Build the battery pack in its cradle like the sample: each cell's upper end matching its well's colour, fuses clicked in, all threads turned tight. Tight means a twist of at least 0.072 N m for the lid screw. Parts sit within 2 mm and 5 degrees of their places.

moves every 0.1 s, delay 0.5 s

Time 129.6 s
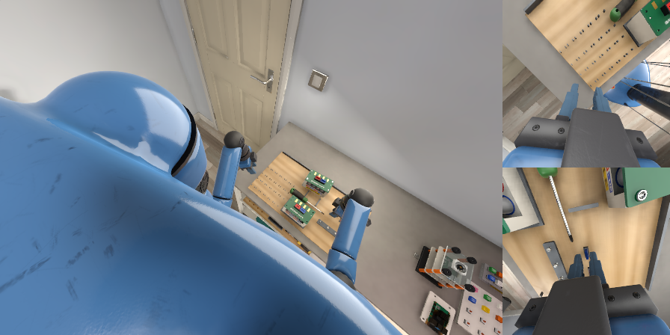C562 R602708299500600500566500575015e562648230 L503682347533594498494500400031e467652274

R500506500
hold
hold
R500499500500500500484
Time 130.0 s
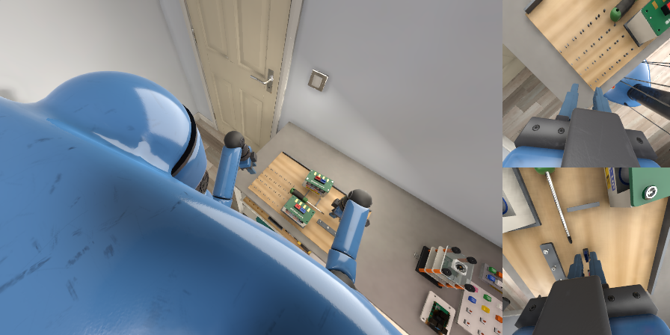C562 R602712299500600500565500576015e562648230 L503682347532595498495500400031e467652274

hold
hold
hold
hold
hold
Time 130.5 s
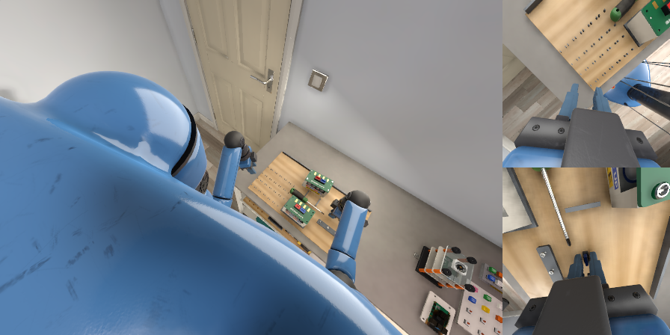C562 R602714300500600500565500576015e562648231 L503682347532595498495500400031e467652274

hold
hold
R497491500
R492482500502500499500
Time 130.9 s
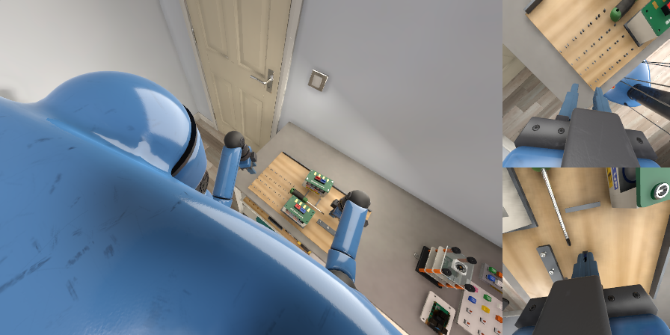C562 R602714300500600500565500576004e562648231 L503682347532595498495500400031e467652274

R483474501504501499500
R474469501504501498500
R465468501503500498500
R459470501503500500500
R455475501
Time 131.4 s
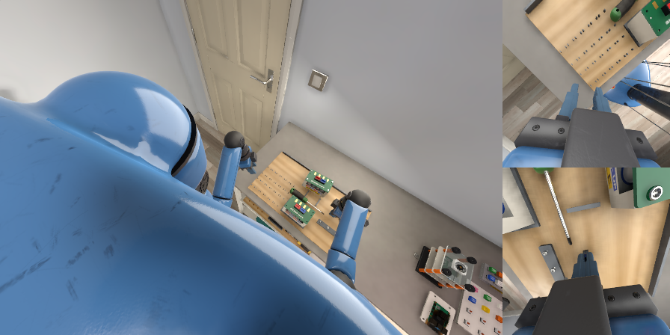C562 R601711300500600501565499576004e562648230 L503682347532595498495500400031e466652274

R452481500499500501500
R452488499497500502500
R456494499495500503500
R467499499495500502500
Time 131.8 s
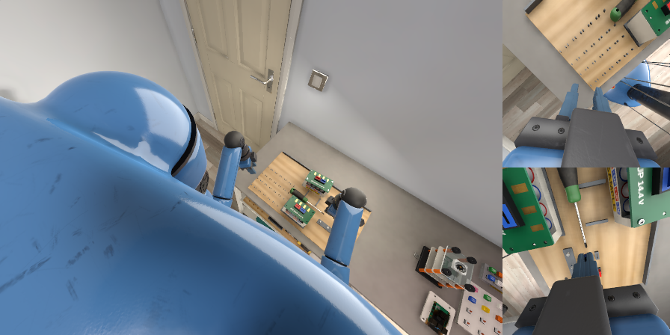C562 R589698300504600506566493575004e556650224 L503682347532595498495500400031e467652275

R478502500496499501500
R489503500
R496501500
hold
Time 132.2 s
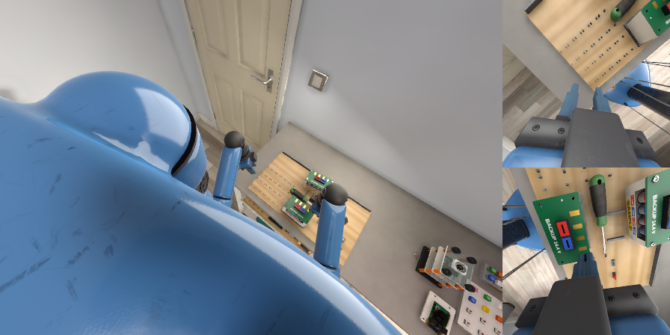C562 R568690300502600505566495575004e552651221 L503682347532595498495500400031e467652274

hold
R501501500
R501502500500501500500
R500505499
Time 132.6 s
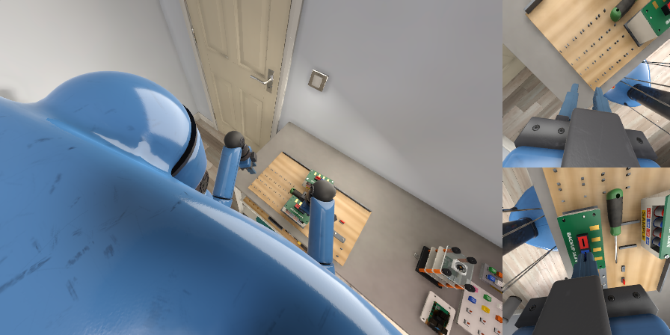C562 R560691300501600500566500575004e551650223 L503682347532595498495500400031e467652274

R500507499
R500508500
R500510499
R500513499
R500514500499500501500
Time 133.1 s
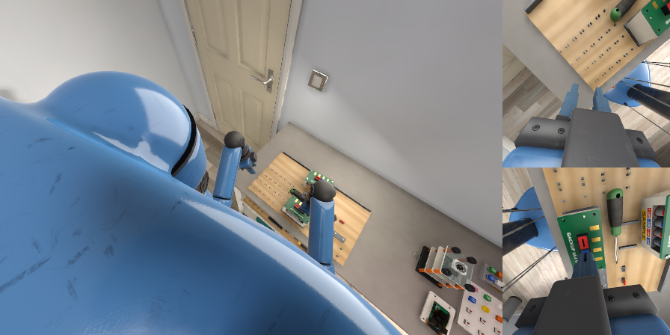C562 R560691300500600500566500575004e551650223 L503682347532595498495500400031e467652274

hold
hold
hold
hold
